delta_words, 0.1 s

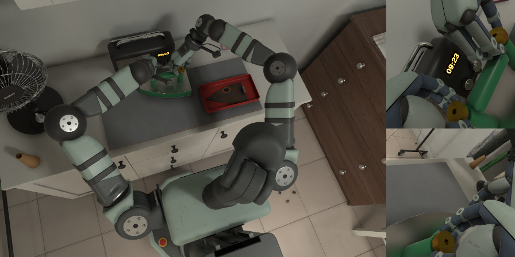R 38 871 537, 1 100 1, -84 1 -54, 21, tips 12 21 104, 20 56 105, 5 55 105, -8 34 54. L -69 871 509, 0 100 -1, -6 -1 -100, 20, tips 14 -24 104, 20 -57 105, 5 -56 105, -8 -34 53. Base. Camera 1016, 9 94 32, 100 -10 0

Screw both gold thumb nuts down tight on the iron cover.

R near 1 cw 28 close 15t502507499i500498500m500497499r500500498 L up 1 cw 28 close 15t500488497i500506499m500507498r500500498 B500500500
